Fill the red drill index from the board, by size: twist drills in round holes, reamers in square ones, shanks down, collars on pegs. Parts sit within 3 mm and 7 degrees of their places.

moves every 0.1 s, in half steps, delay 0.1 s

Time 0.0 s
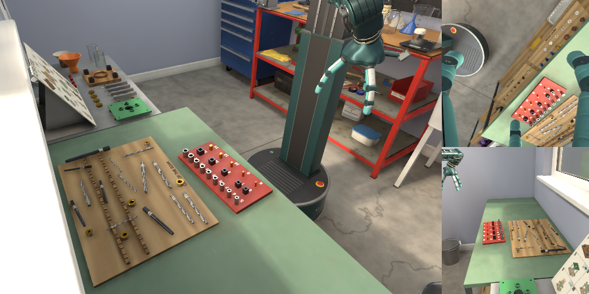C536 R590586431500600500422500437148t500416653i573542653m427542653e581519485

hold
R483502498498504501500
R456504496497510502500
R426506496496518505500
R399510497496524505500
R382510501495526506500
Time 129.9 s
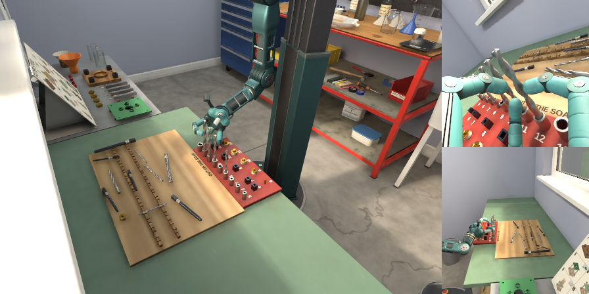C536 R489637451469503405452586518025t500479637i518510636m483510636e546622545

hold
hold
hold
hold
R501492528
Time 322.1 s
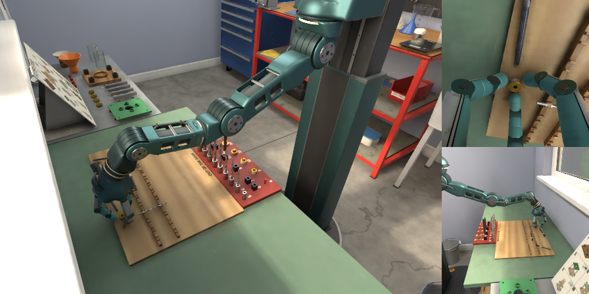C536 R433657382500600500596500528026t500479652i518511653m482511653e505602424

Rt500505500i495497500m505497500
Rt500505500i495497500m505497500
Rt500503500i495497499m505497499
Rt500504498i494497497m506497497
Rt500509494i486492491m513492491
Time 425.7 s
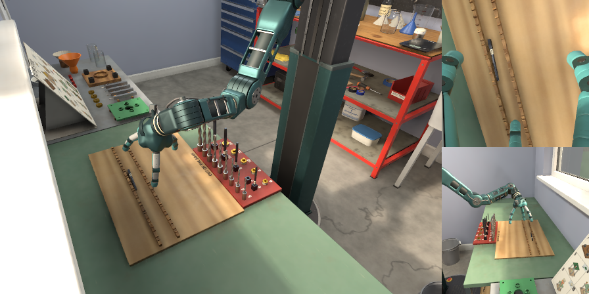C536 R448635419480595524593527474148t500416653i573542653m428542652e519596452

R445518548484532476500
R471514530491520487500
R490506512
hold
hold
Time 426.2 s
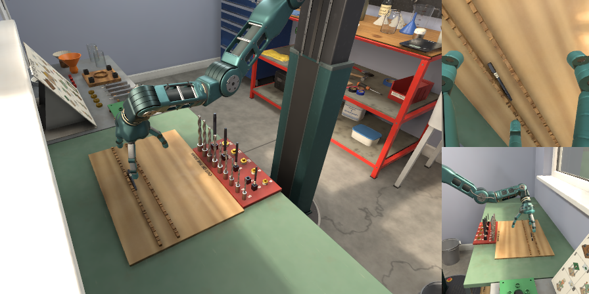C536 R438639428500599516588508453148t500416653i573542653m428542652e502587455

hold
R498526499
R498552499
R501556498
R501546498
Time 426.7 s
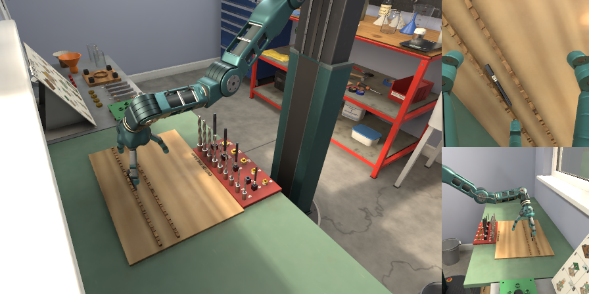C536 R438646427500599516588508453148t500416653i573542653m428542652e503587454

R500536500
R500528500
R500518500
R500512500
hold
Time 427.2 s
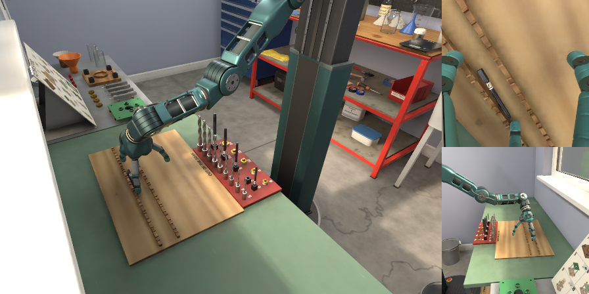C536 R439654427500599516588508453148t500416653i573542653m428542652e502586454

hold
hold
R497500503
R495500509
R490500515
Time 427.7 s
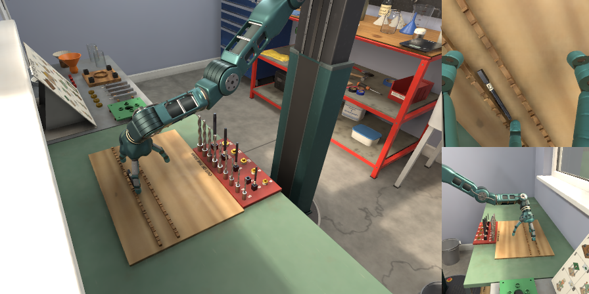C536 R438654428500599516588508453148t500416653i573542653m428542652e502586454

R486500522
R482500530
R479500537
R473500543
R471500546
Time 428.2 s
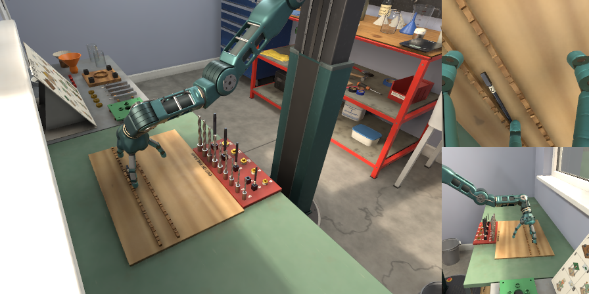C536 R434654435500599516588508453148t500416653i573542653m427542652e500588458

R468500552
R466500555
R466500558m499500501
R464500556
R464500556
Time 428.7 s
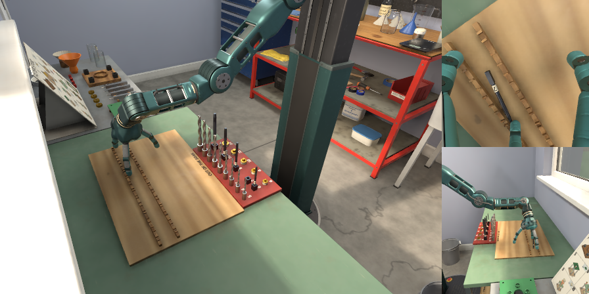C536 R425654449500599516588508453148t500416653i573542653m426542652e497589465

R464498556
R467500553
R470500550
R472500545
R476500537
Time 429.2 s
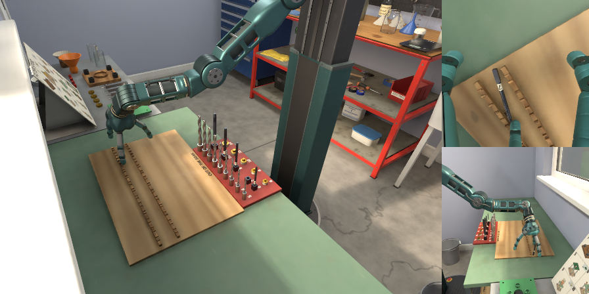C536 R416654463500599516588508453148t500416653i573542653m426542653e492588472

R481500531m501499500
R483500525
R490500518
R494500510m500500499
R499496502
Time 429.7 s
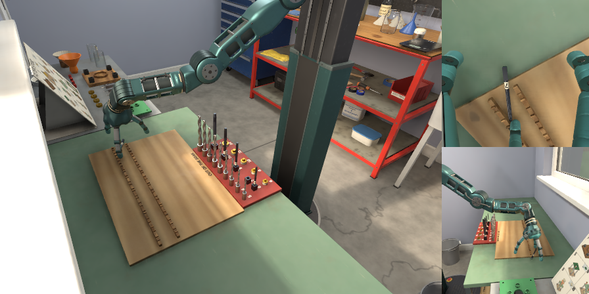C536 R412654470500599516588508453148t500416653i573542653m428542653e489586476

R503488497
R505474491
R507460492
R504450495
R503448497
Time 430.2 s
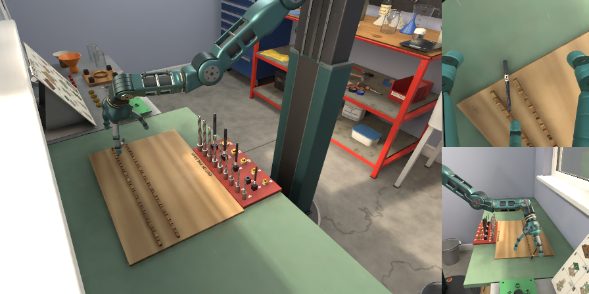C536 R413648469499599516588508453148t500416653i573542653m428542652e490587476

R501466498
R500488500
hold
hold
Rt500499499i496498501m506496502
Rt500517505i485491505m515491505
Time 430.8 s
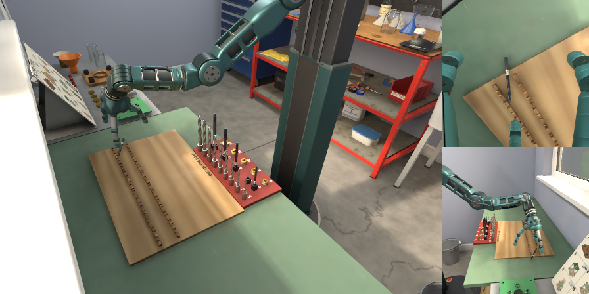C536 R413642469500599516588508453148t500416653i573542653m428542652e490588475

Rt500522507i485491505m515491505
Rt500522506i485491504m515491504
Rt500523503i485491502m515491502
Rt500523502i484491502m515491502
Rt500523501i485491501m515491501
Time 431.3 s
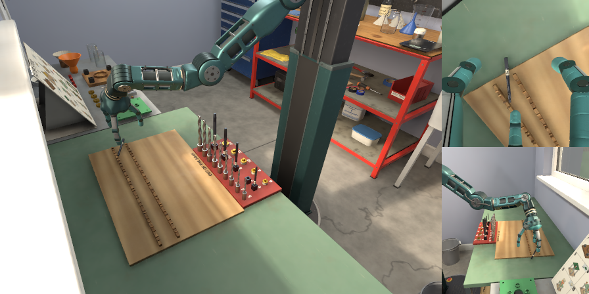C536 R413642469500599516588508453106t500441660i554531658m447531658e490588475

Rt500521499i485491500m515491500
Rt500515498i485491499m515491499
Rt500511497i485491498m515491498
Rt500509496i485491497m515491497
Rt500508496i486492496m514492496
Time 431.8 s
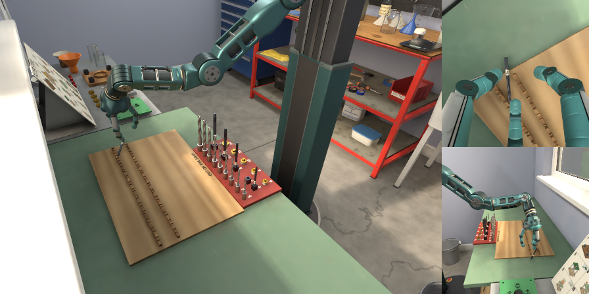C536 R413642469500599516588508453051t500471659i531518658m469518658e490588475

R500500497496502502500t500495495i502501495m497502495
R495502485485514508500t500487488i509505485m491505485
R486504470470530516500t500490484i507504482m492504482
R478500455452548525500t500497485
R471494448438562531500t500504491i497498493m503498493
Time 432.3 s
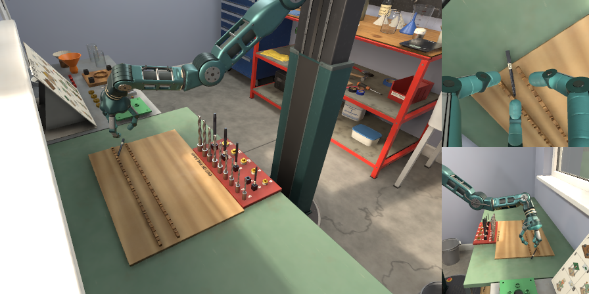C536 R411642465495600505582507443047t500467646i527515644m473515643e490588476

R462482449432572533500t500506496i492496498m508495498
R453470454427576532500i489494500m511494500
R448462466426578531500t500504500i490494500m510494500
R446454480425578528500t500505500i495497500m504497500
R447450497425580528500t500506500i497498500m503498500
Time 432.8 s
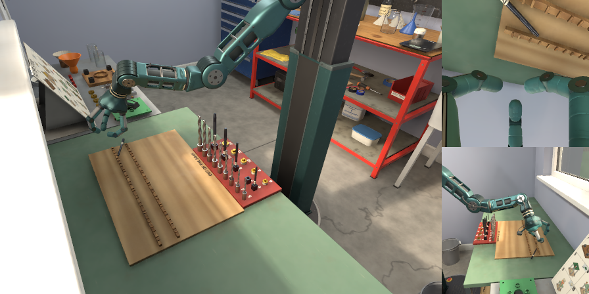C536 R400636452455581463532476409029t500473637i518510637m482510637e493592479

R450448512425580525500i499499500
R454448526425582522500t500504500
R459452538426582518500t500505500
R467462551426582515500t500502499i497498498m503498498
R473470561426584512500t500502500i500500499m500500499
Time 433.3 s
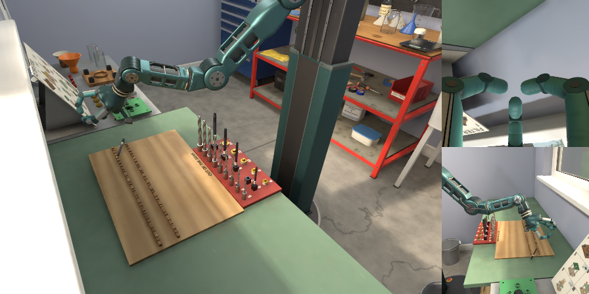C536 R386622456413541471482421441020t500481637i515509637m485509637e495594482

R484480568426584510500t500501500m499500500
R492490567425584507500i501501501m499501501
R502502565425584504500
R509512563425584501500
R520526557425586498500
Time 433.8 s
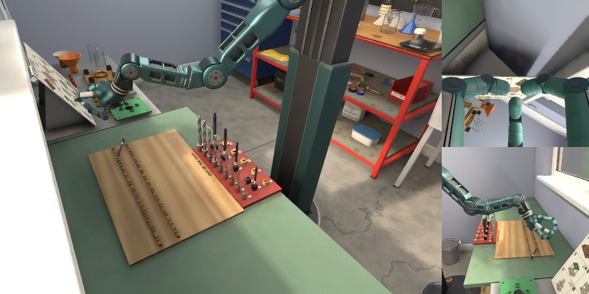C536 R382617474407530521475406523018t500483637i515508637m485509636e494594483

R526532546427586495500
R533538532427584493500
R538542517426584491500
R541546501424584487500
R539542486427582484500
